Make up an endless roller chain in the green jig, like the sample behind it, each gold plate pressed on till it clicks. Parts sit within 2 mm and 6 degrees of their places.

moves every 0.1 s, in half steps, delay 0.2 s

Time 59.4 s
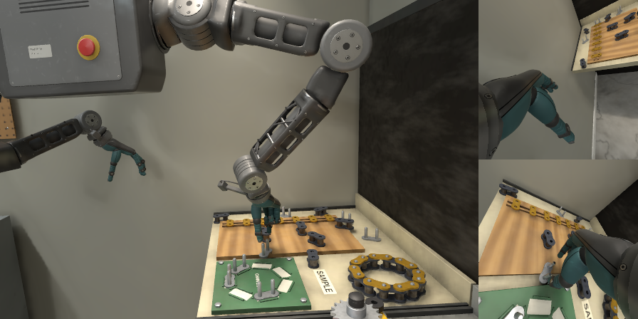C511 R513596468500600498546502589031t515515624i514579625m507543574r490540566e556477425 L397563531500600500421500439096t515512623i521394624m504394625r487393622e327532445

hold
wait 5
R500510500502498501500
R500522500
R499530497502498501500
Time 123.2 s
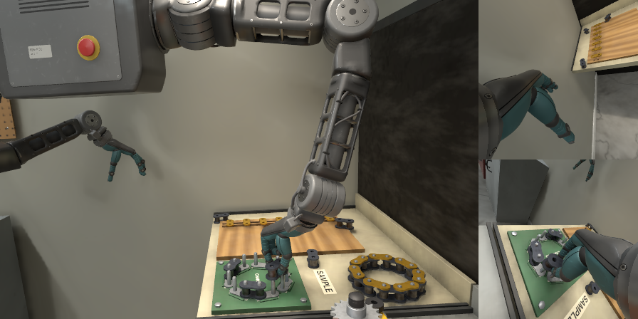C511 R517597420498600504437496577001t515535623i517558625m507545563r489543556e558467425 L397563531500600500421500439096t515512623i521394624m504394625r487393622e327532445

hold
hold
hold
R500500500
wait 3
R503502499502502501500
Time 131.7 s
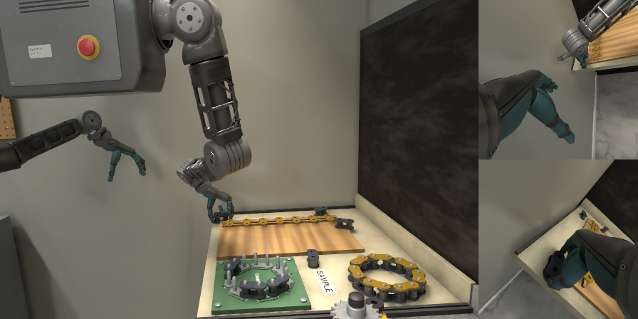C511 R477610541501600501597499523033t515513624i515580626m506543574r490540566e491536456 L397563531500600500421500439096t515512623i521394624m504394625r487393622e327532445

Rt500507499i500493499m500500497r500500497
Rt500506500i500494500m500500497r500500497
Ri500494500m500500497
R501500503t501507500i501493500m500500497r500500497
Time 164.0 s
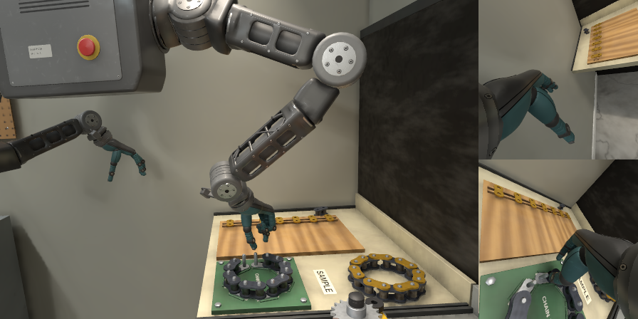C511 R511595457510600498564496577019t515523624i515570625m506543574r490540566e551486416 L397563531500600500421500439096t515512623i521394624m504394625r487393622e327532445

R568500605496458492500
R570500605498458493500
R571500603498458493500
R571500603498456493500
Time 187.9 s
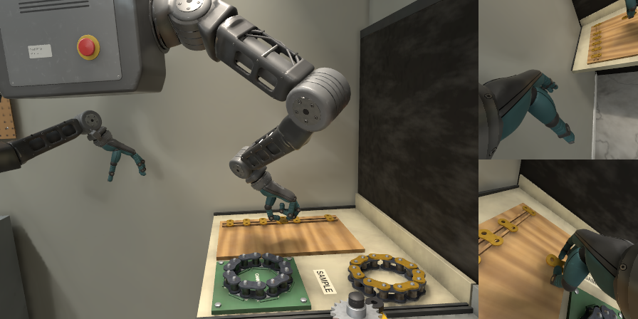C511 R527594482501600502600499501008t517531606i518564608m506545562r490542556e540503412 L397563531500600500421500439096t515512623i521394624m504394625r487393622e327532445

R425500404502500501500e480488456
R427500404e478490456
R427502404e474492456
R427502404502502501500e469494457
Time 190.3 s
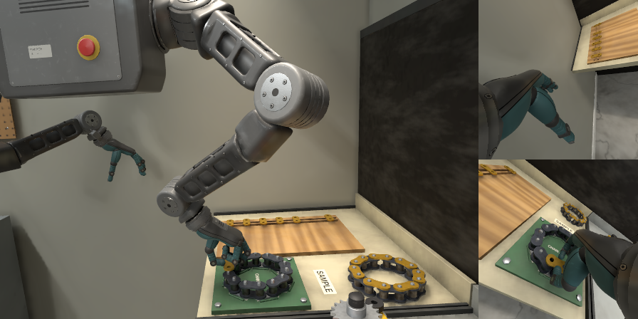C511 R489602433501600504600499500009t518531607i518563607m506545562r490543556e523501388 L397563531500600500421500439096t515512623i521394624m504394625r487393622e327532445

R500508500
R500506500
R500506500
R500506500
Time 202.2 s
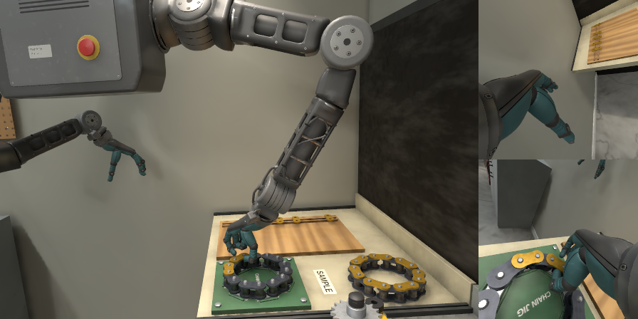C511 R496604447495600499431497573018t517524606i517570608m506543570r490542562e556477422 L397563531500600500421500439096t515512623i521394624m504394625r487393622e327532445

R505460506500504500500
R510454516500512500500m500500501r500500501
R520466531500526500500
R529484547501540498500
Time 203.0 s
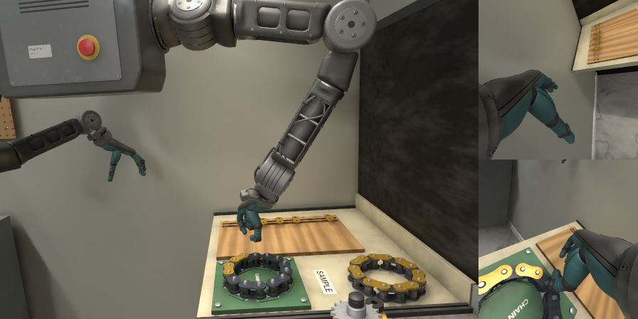C511 R503595460495600501461498592018t517524606i517570608m506544574r490540566e559468428 L397563531500600500421500439096t515512623i521394624m504394625r487393622e327532445

R549500578501568498500
R549500578501566498500
R552500577501566498500
R552500577499568497500
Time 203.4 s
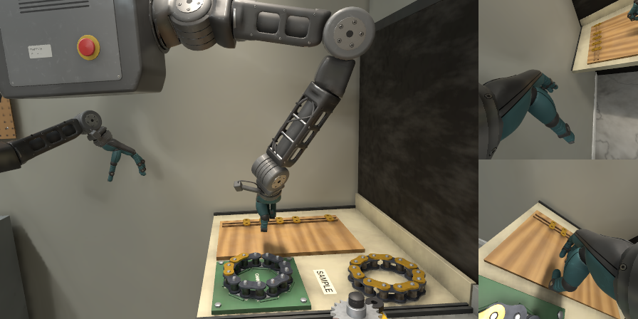C511 R514594477497600503510498599018t517524606i517570608m506544574r490540566e558471427 L397563531500600500421500439096t515512623i521394624m504394625r487393622e327532445

R549502578499568497500
R549500578499566497500
R550500576501566498500
R550500576501568498500
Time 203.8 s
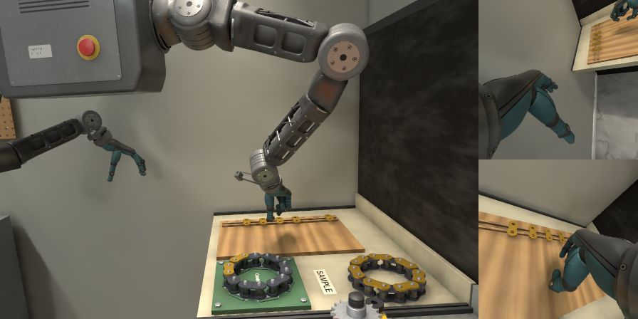C511 R525595494499600503557498582018t517524606i517570608m506544574r490540566e556479427 L397563531500600500421500439096t515512623i521394624m504394625r487393622e327532445

R549500578498568499500e467578525
R549500578498566499500e463578539
R548500575501562498500e459576546
R542502567500558500500
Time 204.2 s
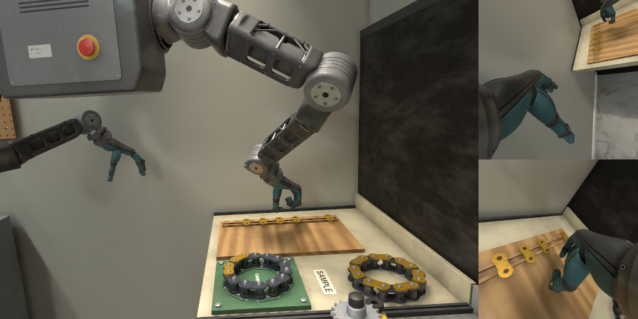C511 R536595511500600502589499545018t517524606i517570608m506544574r490540566e550494429 L397563531500600500421500439096t515512623i521394624m504394625r487393622e327532445

R534504552500546500500
R524510537499532497500
R513526519499516497500
R504540508500506500500
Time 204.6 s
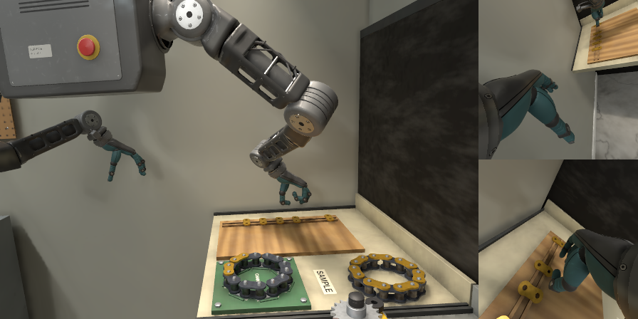C511 R544595524501600501600499508018t517524606i517570608m506544574r490540566e542509439 L397563531500600500421500439096t515512623i521394624m504394625r487393622e327532445

R500536500
R501524498
R500512500
hold
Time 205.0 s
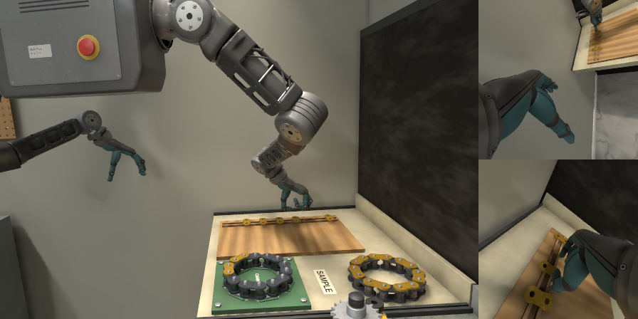C511 R545602525501600501600499502018t517524606i517570608m506544574r490540566e537514443 L397563531500600500421500439096t515512623i521394624m504394625r487393622e327532445

hold
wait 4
R500510500
R500522500500502500500
R499530502
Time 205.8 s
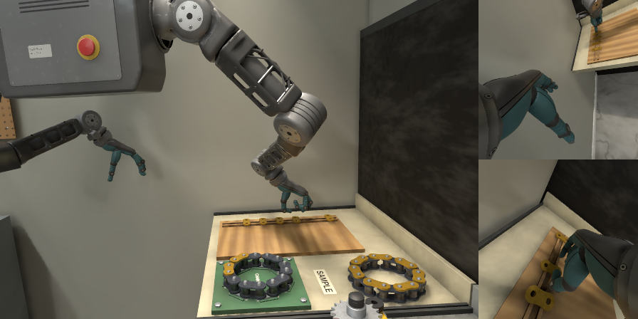C511 R545603525501600501600499503018t517524606i517570608m506544574r490540566e536515443 L397563531500600500421500439096t515512623i521394624m504394625r487393622e327532445

R499530502i500499500
R500522500t500503499i501496498m500500499r500500499
R500514500t501505500i501495500m500500501r500500501
R502508501t500508500m500500501r500500501
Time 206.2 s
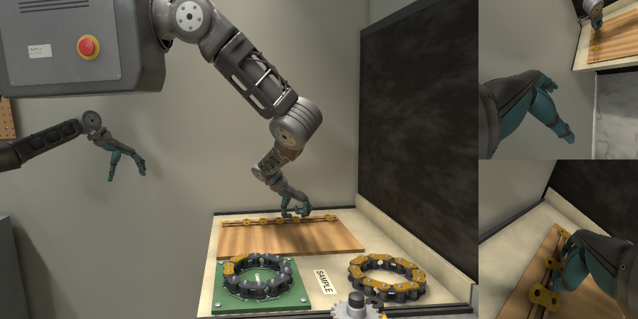C511 R545609525501600501600499502018t517524606i517570608m506544574r490540566e533517445 L397563531500600500421500439096t515512623i521394624m504394625r487393622e327532445

Rt500502499i500498499m500500499r500500499
Rt500504498i500496497m500500497r500500497
Rt501504498i501494497
Rt501505498i501494498m500500497r500500497
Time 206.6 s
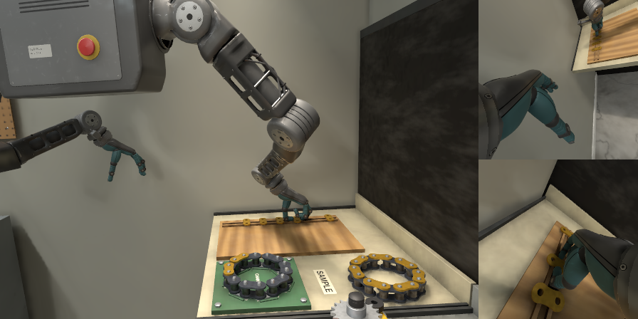C511 R545611526501600501600499502009t517530606i518565608m506544574r490540566e532518446 L397563531500600500421500439096t515512623i521394624m504394625r487393622e327532445

R500498500t501506498i501494498m500500497r500500497
R500488500i501493498m500500497r500500497
R500474500t500507498m500500497r500500497
R500452500m500500497r500500497e526478491
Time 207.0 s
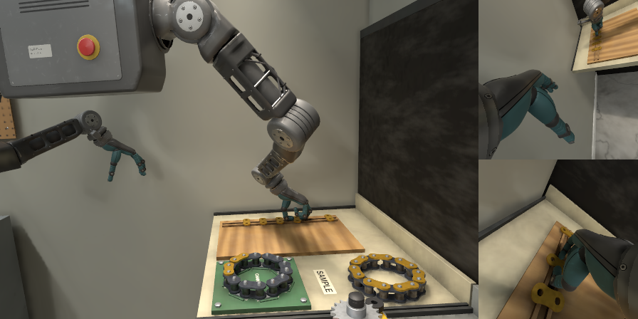C511 R545611526501600501600499502008t518530606i518563606m506544570r490540562e532518445 L397563531500600500421500439096t515512623i521394624m504394625r487393622e327532445

R499436497t500508497i501492497m500500497
R496438486500498500500m500500497r500501498
R490452470500496500500
R484472445500492500500m500501498r500501498
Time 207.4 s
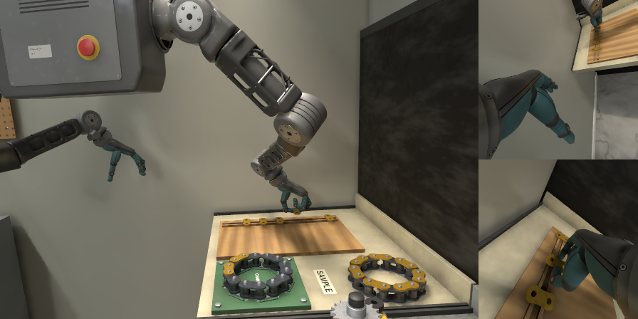C511 R545601525501600501600499502008t518530606i518563607m506544566r490540559e537514443 L397563531500600500421500439096t515512623i521394624m504394625r487393622e327532445

R480488423499488502500
R474498402499486502500
R471500391502484501500m500501499r500502499e537432447
R468502386502482501500e536426457
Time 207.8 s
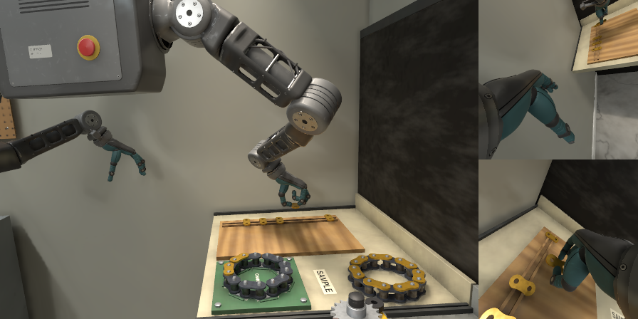C511 R542594514501600501600499508008t518530607i518563608m506545564r490541556e544506434 L397563531500600500421500439096t515512623i521394624m504394625r487393622e327532445

R468500386500482500500e533426468
R466500385500482500500
R468500386501482503500
R468500386501482503500
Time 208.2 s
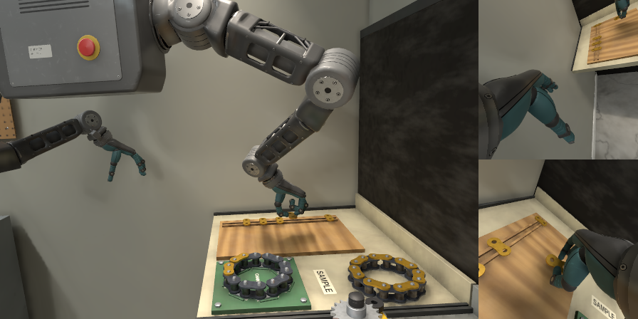C511 R536594490501600502598499520009t518530607i518563608m506545563r490543555e551491424 L397563531500600500421500439096t515512623i521394624m504394625r487393622e327532445

R468500386500484500500
R468500387500484500500
R469502390501484503500
R475504406501486503500
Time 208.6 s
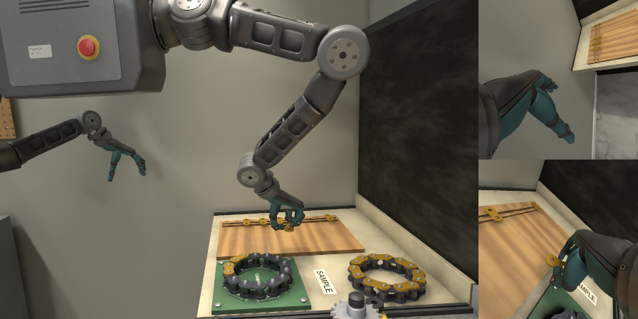C511 R529594465500600503594499533009t518530607i518563608m506545563r490543555e555479421 L397563531500600500421500439096t515512623i521394624m504394625r487393622e327532445

R479510425500488500500
R486524452500492500500
R494534473500496500500
R499530489
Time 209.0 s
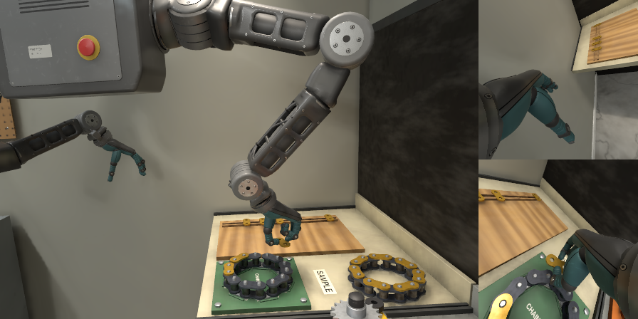C511 R523595445499600504590499543009t518530607i518563608m506545563r490543555e554477417 L397563531500600500421500439096t515512623i521394624m504394625r487393622e327532445

R501520498
R499510502
hold
hold
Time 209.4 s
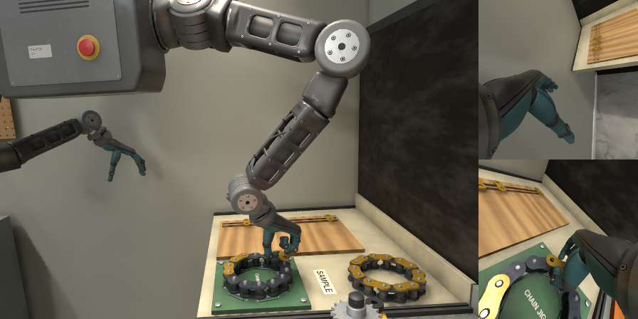C511 R522601441499600504590499544009t518530607i518563608m506545563r490543555e552481413 L397563531500600500421500439096t515512623i521394624m504394625r487393622e327532445

hold
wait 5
R500504500502494501500
R500508500504490501500
R501508498
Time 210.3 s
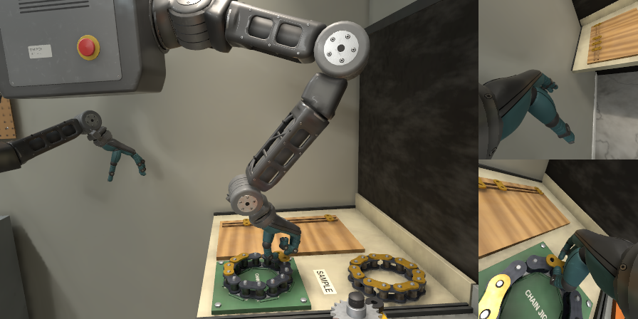C511 R522602441498600504589499545009t518530607i518563608m506545563r490543555e552482413 L397563531500600500421500439096t515512623i521394624m504394625r487393622e327532445

R501506498502498501500
R500506500
R500506500
R500506500
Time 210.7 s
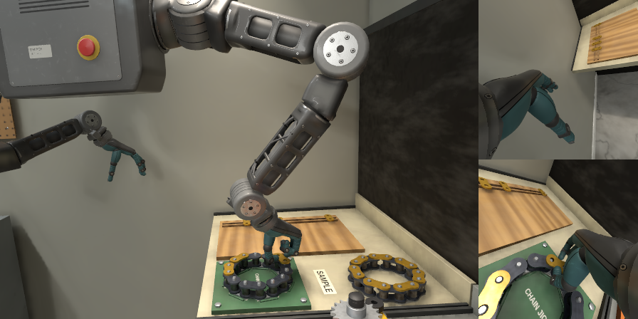C511 R522604441498600506587499548009t518530607i518563608m506545563r490543555e551482412 L397563531500600500421500439096t515512623i521394624m504394625r487393622e327532445

R500504500t499507497i501494498
Rt500502499i501498499
R500502500t500499500i500501500
Rt500496501i500503500
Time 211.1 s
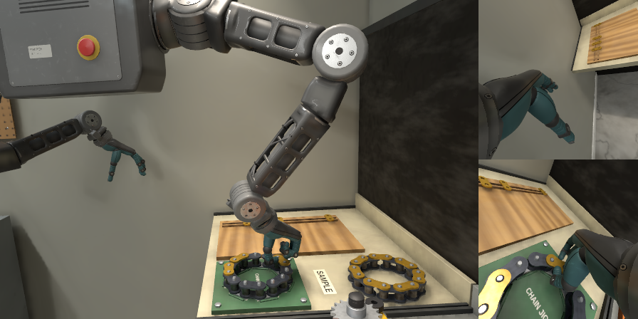C511 R522605441498600506587499548009t518530607i518563608m506545563r490543555e551483412 L397563531500600500421500439096t515512623i521394624m504394625r487393622e327532445

Rt500494501i499506500
Rt499493500i499507500m500499505r500498504
Rt499497499i499504500m500498507r500497506
Rm500498507r500497507
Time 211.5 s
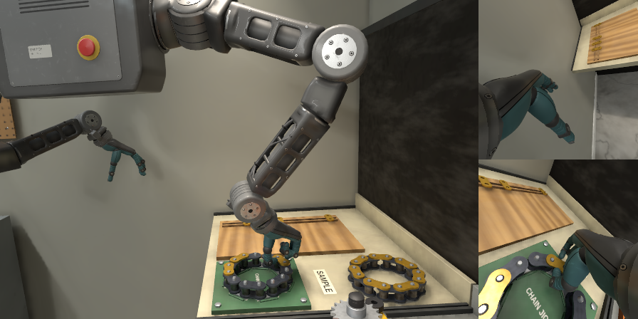C511 R522605441498600506587499548016t518526607i518567608m506545563r490543556e550483412 L397563531500600500421500439096t515512623i521394624m504394625r487393622e327532445

R500498500m500500506r500499506
R500488500m500500504r500500504
R501474503m500500503r500500503
R501460511500502500500
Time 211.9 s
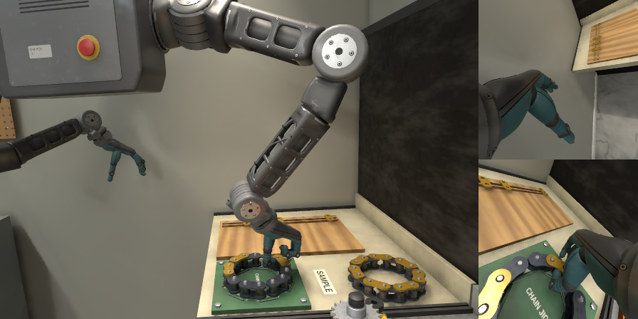C511 R522604441498600506587499548018t517524606i517570608m506544572r490540564e550483412 L397563531500600500421500439096t515512623i521394624m504394625r487393622e327532445

R497454522500504500500
R496466547498508499500
R494484574498512499500
R491496602498516499500
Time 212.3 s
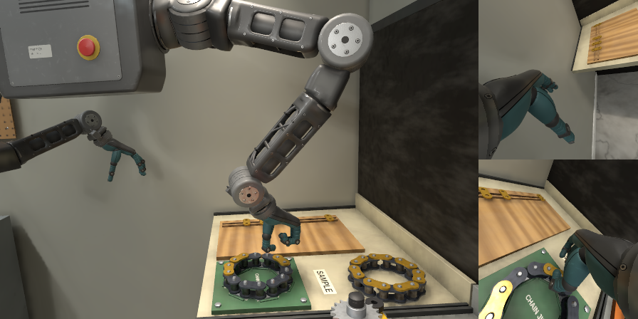C511 R522596444498600506589499547018t517524606i517570608m506543574r490540566e554478416 L397563531500600500421500439096t515512623i521394624m504394625r487393622e327532445

R491500619498520499500
R491500625498520499500e475568507
R491500625498520499500e468580515
R490500627498520499500e460588521
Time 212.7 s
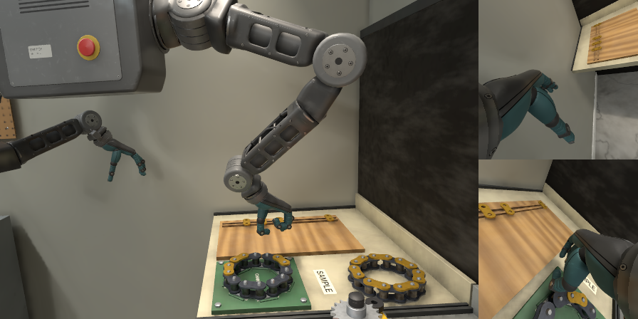C511 R520595467499600505594499535018t517524606i517570608m506543574r490540566e552484417 L397563531500600500421500439096t515512623i521394624m504394625r487393622e327532445

R491500625498522499500e452594533
R493500625498522499500e447592549
R491500625498520499500e444586564
R491500619498518499500e443574575
